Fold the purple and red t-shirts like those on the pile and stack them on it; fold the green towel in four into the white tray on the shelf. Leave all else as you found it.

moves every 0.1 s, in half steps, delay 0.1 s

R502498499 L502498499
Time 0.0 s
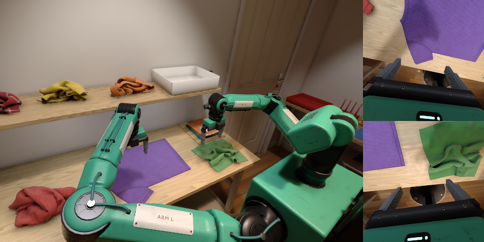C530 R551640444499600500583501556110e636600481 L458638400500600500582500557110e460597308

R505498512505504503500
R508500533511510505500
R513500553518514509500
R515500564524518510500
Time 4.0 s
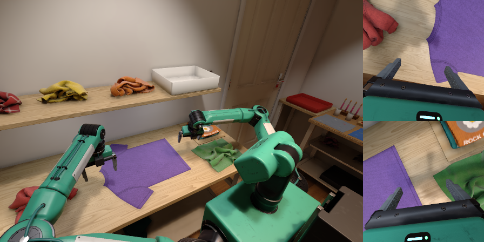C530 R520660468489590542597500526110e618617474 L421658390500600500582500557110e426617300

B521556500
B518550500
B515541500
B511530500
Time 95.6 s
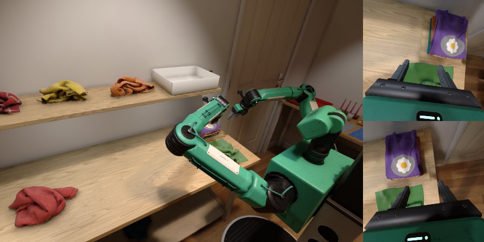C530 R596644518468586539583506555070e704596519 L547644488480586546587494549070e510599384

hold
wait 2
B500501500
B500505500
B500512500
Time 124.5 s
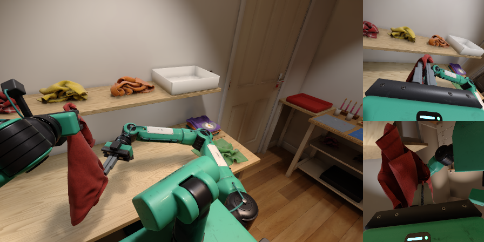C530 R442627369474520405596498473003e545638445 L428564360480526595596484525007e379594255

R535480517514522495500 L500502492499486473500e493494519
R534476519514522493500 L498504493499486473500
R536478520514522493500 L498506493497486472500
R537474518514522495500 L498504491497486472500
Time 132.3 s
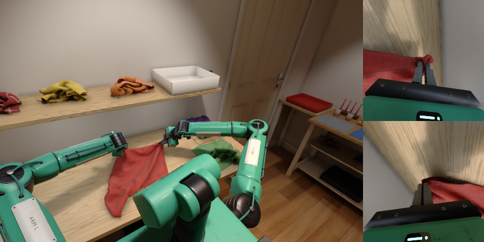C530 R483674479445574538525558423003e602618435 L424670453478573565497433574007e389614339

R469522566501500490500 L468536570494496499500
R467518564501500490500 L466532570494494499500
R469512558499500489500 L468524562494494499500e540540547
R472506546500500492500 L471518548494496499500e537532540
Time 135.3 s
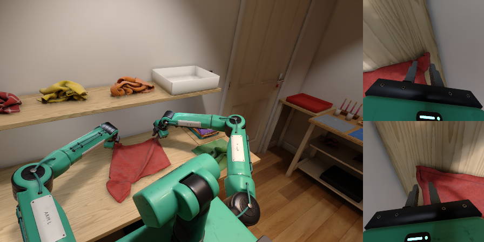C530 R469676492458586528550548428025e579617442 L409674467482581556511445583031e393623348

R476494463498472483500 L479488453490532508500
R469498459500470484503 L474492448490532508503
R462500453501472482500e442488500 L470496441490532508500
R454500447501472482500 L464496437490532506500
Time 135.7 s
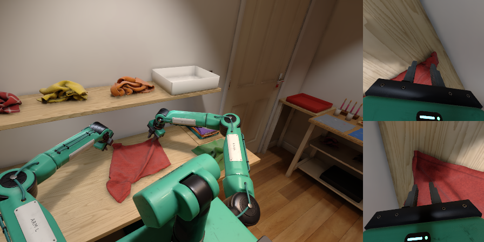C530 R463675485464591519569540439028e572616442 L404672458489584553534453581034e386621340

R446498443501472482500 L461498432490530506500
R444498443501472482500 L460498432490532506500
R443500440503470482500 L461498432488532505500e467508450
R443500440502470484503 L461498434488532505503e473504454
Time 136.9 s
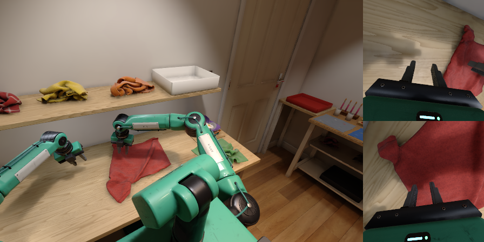C530 R428677450491599509600509497031e527612433 L382672422512591539586471542040e368627310

R450504452503472488500 L477496467499528504500e493506486
R460502461502478490500 L482496475499524504500e496502491
R477500476501488494500 L493496486500514502500
L500498494498506501500
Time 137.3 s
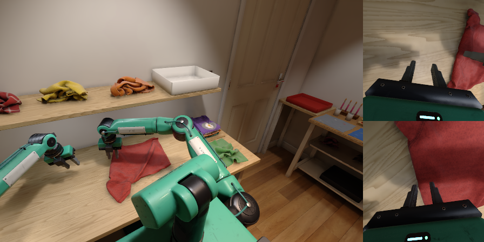C530 R418678441499599510599500515031e513614426 L377672416517592535593473525040e366629305

hold
hold
hold
hold
L504498501
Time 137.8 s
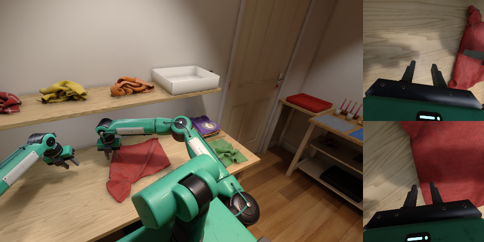C530 R418678441499599510599500516031e511614426 L377672416517593534593474524040e366629305

R506498501
hold
hold
hold
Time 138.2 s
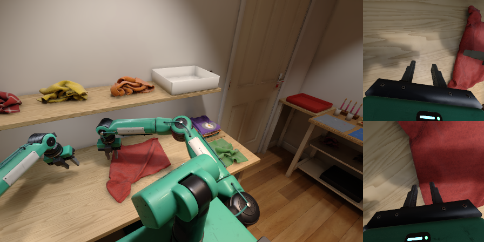C530 R418678441499599510599500516031e512614426 L377672416517593534593474524040e366629305

R499504498501498496500
R497508497502498492503
R495514497502500486500
R495516497502500486500
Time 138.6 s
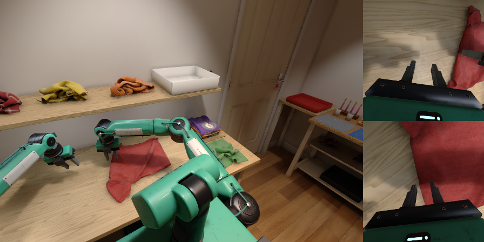C530 R417680441502599511599496517034e509615425 L377672416517593534593474524040e366629305

R499520496502500486500
R502520499501500488500 L504496499
R502520499
R504520499
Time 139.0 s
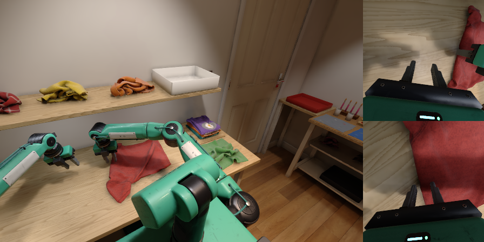C530 R417684440512599511598486517034e502619421 L378672416517593534593474524040e366629305

R504518499
R504516501
R502508500
hold
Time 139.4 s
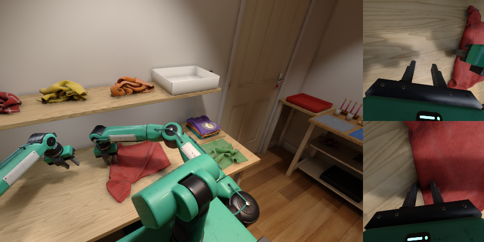C530 R417688440512599511598486517034e502621421 L378672416517592534593474524040e366629305

hold
R504504499500500500495
R506504500500500500489
R508504500
R510502502500500500492
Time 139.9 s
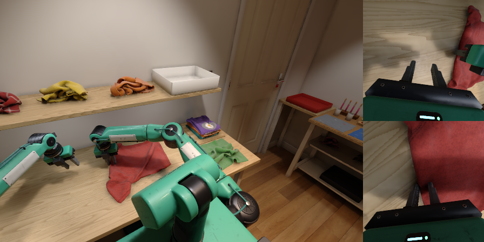C530 R417688440512599511598486517023e502621421 L378672416517592534593474524040e366629305

R512504501
R510502502500500500496
R508502500
R508504500500500500494
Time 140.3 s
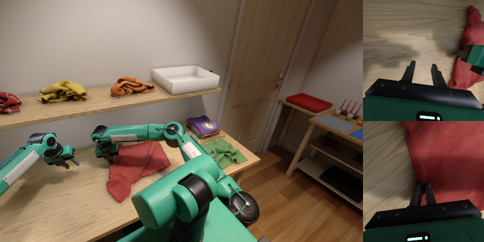C530 R418688440512599511598486517011e504621422 L378672416517592534593474524040e366629305

R510504501500500500494
R510506501
hold
hold
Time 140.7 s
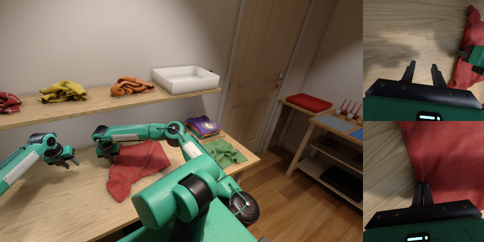C530 R419688441512599511598486517004e505620423 L378672416517592534593474524040e366629305

hold
R506496500500500508500
R509484498499498518500
R510474494499496529500
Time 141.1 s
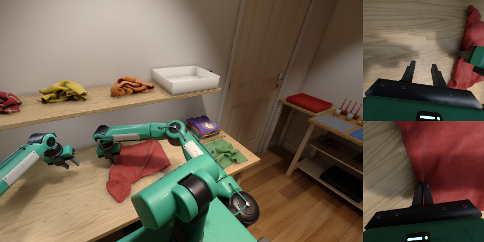C530 R420687441508599511598490517004e506619424 L377672416517592534593474524040e366629305

R508464492498496532500
R507464489498496532500e563478528
R505464489497496534500e563480526
R505466487497496534500
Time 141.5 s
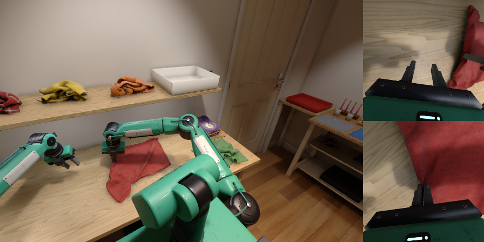C530 R421681439485598510597512520003e520614431 L378672416517592534593474524040e366629305

R507464487497496534500
R508466485495494534500
R506466485495494534500
R506470485496494532500
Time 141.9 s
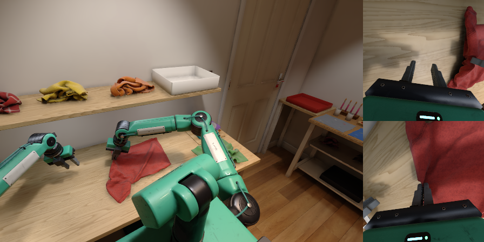C530 R422674436461592508590536523003e534612436 L378672416517592534593474524040e366629305

R504470483496494532500
R504472483495494534500
R506474483495494534500
R506476485494494533500
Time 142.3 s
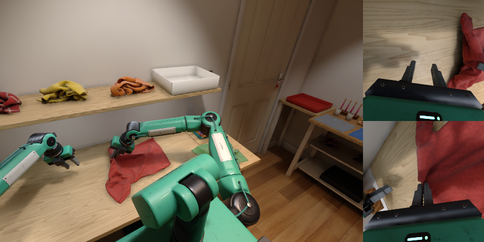C530 R422668433440580504578557525003e546614440 L378672416517592534593474524040e366629305

R504478484494494533500
R504480484494494533500
R504480484494494533500e541528510
R503484486495496530500e533526508
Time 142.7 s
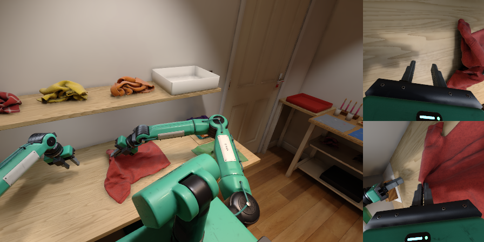C530 R423663430423564498561575525003e556620443 L378672416517593534593474524040e366629305

R505488489494496523500e525528508
R504492493497496514500
R503496497
hold
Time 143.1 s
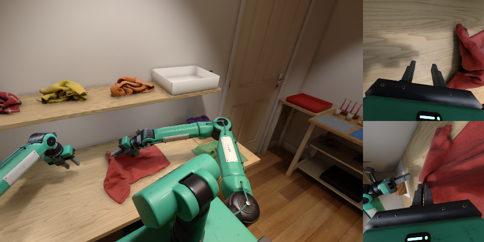C530 R424661429415552494550583524003e562624444 L378672416517593534593474524040e366629305

hold
hold
hold
R509508504500498500500 L510498502498502500500
R518516509500494498500 L516500508494506500500
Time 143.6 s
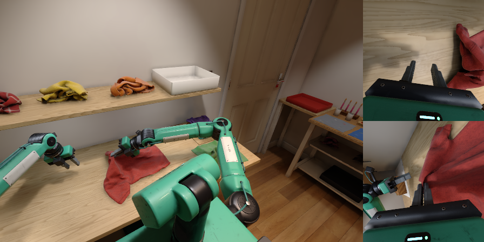C530 R424662429415553494550583524003e562624444 L378672416517593534593474524040e366629305

R527524515501492496500 L526502513491510502500
R531526516501492496500 L529502516489512503500
R531530514501492494500 L533500515491512504500
R533530515502492490500 L533500515493514502500
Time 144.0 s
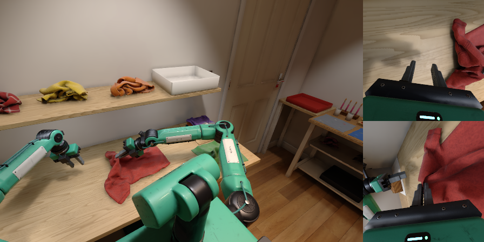C530 R429667432417555489551582528003e566629446 L383673419518595526595476519040e368628311

R533530515503494488500 L533500515493514502500
R533528517503494488500 L535500517493514502500
R533528517503494488500 L539500518493516504500
R531528516503494488500 L541500519493516504500e526492546
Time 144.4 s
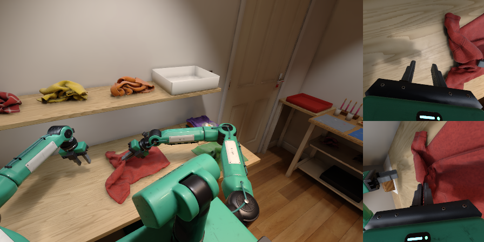C530 R436674436422562487556577532003e571633446 L390673423519596519597479511040e371627319

R528524513505494489500 L540500521493516504500e528490544
R524522510505494487500 L538498520495514503500
R518518509505494489500 L535498517495512503500
R515514506504494491500 L530498512495510503500
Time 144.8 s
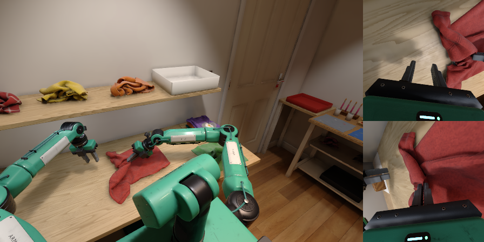C530 R441679439429568486560571536003e573635446 L398673427518597513598481501040e376626327

L519498507
L506498501500502502500
R500498498
hold
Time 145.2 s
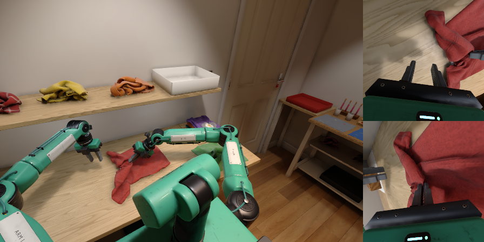C530 R442681440431571485562568539003e573635446 L401673429517598510599483497040e379625331

hold
hold
hold
R499498498
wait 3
R492498492500502502500e485496500 L492498492
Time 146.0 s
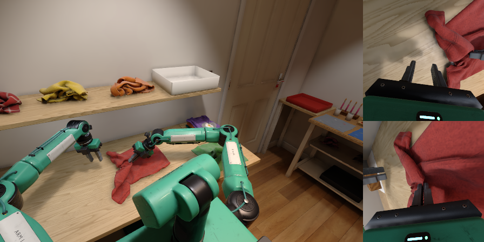C530 R442681440431571485562568539003e573635446 L401673429517598510599483497040e379625331

R481498485e479494501 L485498486
R470498480499502504500e475498502 L478498482
R466498479499502506500e468504502 L476498481
R466500479499502506500e467504502 L474498481
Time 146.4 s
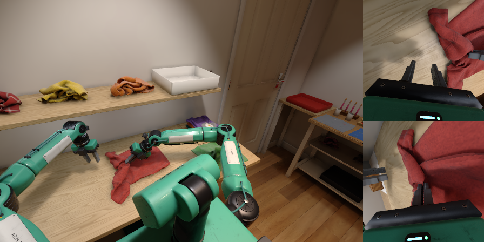C530 R438681437429569485561570537003e570634446 L397673426517598510599483497040e377626329

R466500479499502506500e467506502 L474498481
R468500479e469500500 L474498481
R468502479e465496499 L474498481
R468502479 L476498480
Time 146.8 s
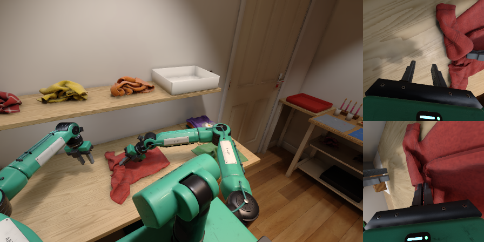C530 R431681433427567485559572536003e564634446 L392673423517598510599483498040e375626325

R466502479 L476496481
R468504479500502498500 L474498481
R470504482501502496500 L476498481
R471502482 L478498482
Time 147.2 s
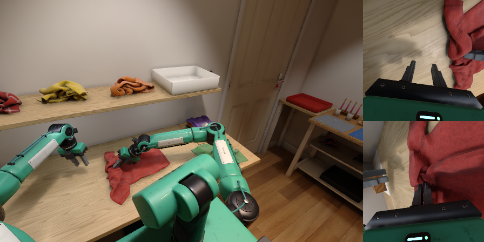C530 R423683429428568486560572535003e556632446 L386673419517598510599483497040e373627321

R477502486 L483498485
R488502491 L492498492
hold
hold
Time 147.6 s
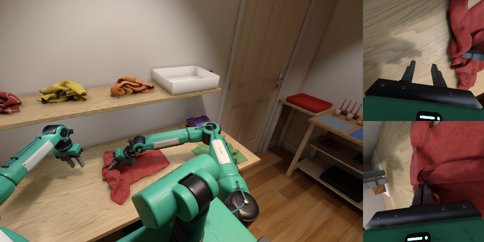C530 R419683426428568486561571536003e550632445 L383673417517598510598483497040e371627319

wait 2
R502498499500500498521
R504496499500500498522
R506492501
R508490502
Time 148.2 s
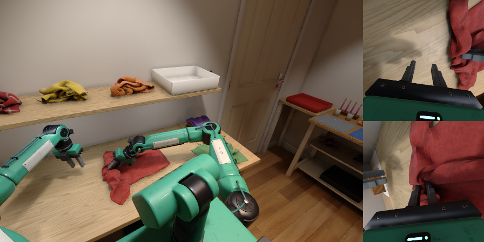C530 R419683427429569486561571536025e550631445 L383673417517598510599483497040e371627319

R518478503
R526468504
R524466502504498493500
R519470497508498484505
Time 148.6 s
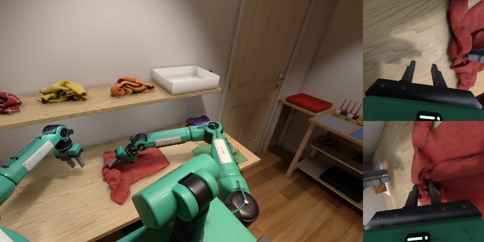C530 R423679428429569486561571536025e554630445 L383673417517598510598483497040e371627319

R517470490510498478500e481450487
R520472487511496474503
R523480483514496470500
R520488478514496470500
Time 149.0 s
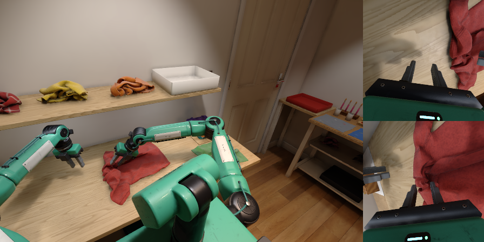C530 R426673426440579490570559541033e552621443 L383673417517598510599483497040e371627319

R518494471513496472500
R513496466515494473503
R508496459515494473500
R506496452515494473500
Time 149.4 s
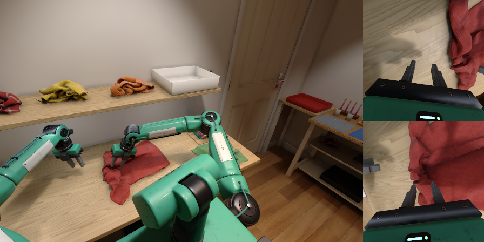C530 R430672421457590497578539549036e545612439 L383673417517598510599483497040e371627319

R501498447515494473500
R498496442515494473504
R498498444514496477500e433466456
R498498452511496480500 Le503496505
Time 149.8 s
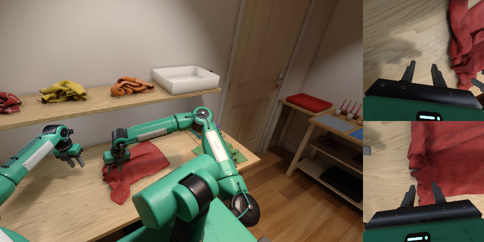C530 R430672410476597505582517555040e532604431 L383673417517598510599483497040e371627319

R499498471507498489500 L502498499
hold
R504498501500500500500
hold
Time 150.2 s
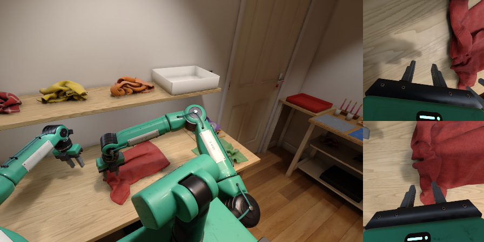C530 R429672403484598511582507557040e525599426 L383673417517598510598483497040e371626319

R500500500
R493512502504498493500
R488526505507494487500
R484534506508492484500
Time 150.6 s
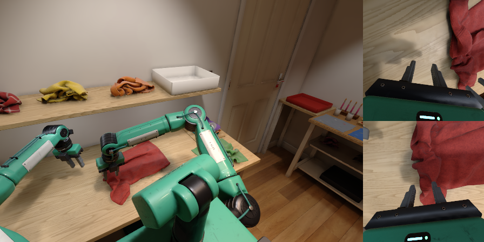C530 R429673403486598511582505558040e523600425 L383673417517598510599483497040e371626319

R483534508508494484497
R483532508510494484500
R486530507510494484500
R493524504
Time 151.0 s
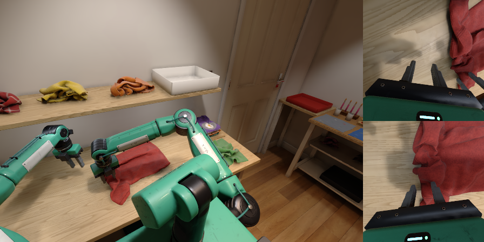C530 R425680405498599517578491562037e513604421 L383673417517598510598483497040e371626319

R498518501
R504516501
R504516499
R502516499
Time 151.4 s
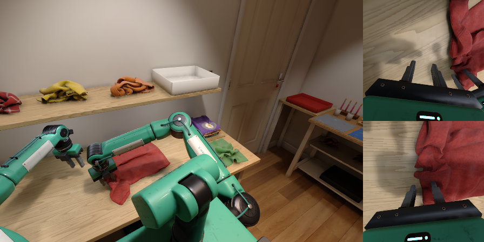C530 R423685406502598519577486562037e509606420 L383673417517598510599483497040e371626319

R500514500
R502508500
hold
hold
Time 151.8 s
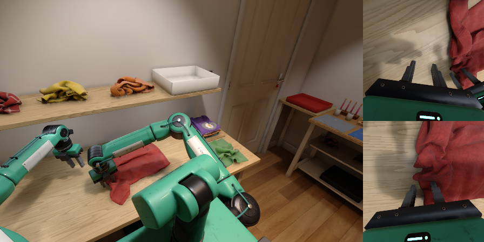C530 R423687406501598519577487562037e509608420 L383673417517598510599483497040e371626319

R504506501500500498494
R505506503500500498488
R507506504
R511504507502500500490
